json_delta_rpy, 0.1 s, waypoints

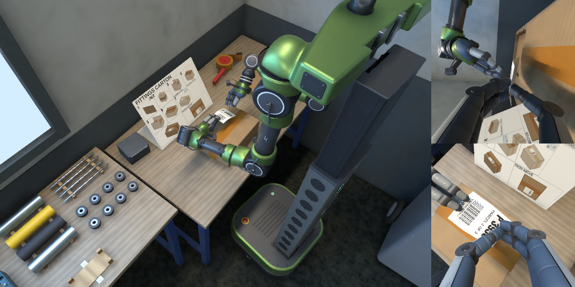R 467 -5 202, 31 35 -88, 75 -66 0, 0, tips 0 -6 145, 12 3 147, -12 3 146. L 450 99 195, 15 -99 -7, -1 7 -100, 0, tips 0 19 144, 12 5 144, -12 5 144. Base. Camera -245 797 1368, 41 -41 -82, -70 -71 1

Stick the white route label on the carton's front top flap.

{"right": {"position": {"x": -0.7, "y": 0.1, "z": -0.3}, "rotation": {"roll": 0.1, "pitch": -0.1, "yaw": -0.4}, "grip": 0.01, "thumb": {"thumb_x": 0.0, "thumb_y": 1.8, "thumb_z": -0.6}, "index": {"index_x": 0.0, "index_y": -1.6, "index_z": -0.6}, "middle": {"middle_x": 0.0, "middle_y": -1.7, "middle_z": -0.6}}, "left": {"position": {"x": 0.0, "y": 0.1, "z": 0.2}, "thumb": {"thumb_x": 0.0, "thumb_y": -2.7, "thumb_z": -1.0}, "index": {"index_x": 0.0, "index_y": 1.3, "index_z": -0.5}, "middle": {"middle_x": 0.0, "middle_y": 2.7, "middle_z": -0.6}}, "base": {"forward": -0.6, "left": 0.3, "turn_left": 0.0}}
